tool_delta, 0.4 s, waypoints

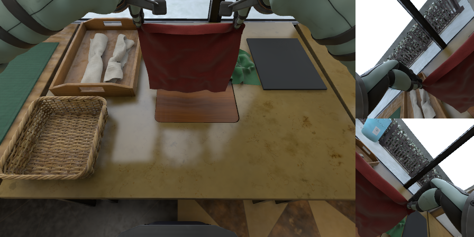R 134 220 397, 0 95 31, 1 -31 95, 0, tips 11 30 106, 15 40 104, 5 40 106. L -89 219 398, 0 95 30, 0 30 -95, 0, tips 13 -33 106, 19 -41 105, 5 -39 106. Base. Head 0 43. Camera 486, 0 85 52, 100 0 0

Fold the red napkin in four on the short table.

Rt503518494i502489496m499495497 L500500500t502482493i498509496m499505497 B500500500
